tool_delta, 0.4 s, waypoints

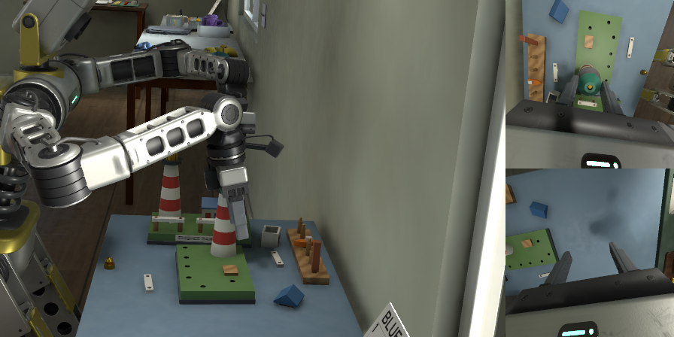R 4 481 1305, 21 98 4, 16 0 -99, 70. L -25 483 1697, 0 97 -26, -100 0 -3, 40. Base. Camera 728, 2 28 96, 100 -6 0

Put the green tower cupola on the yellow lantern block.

R500500500 L497500513500500500490 B500500500
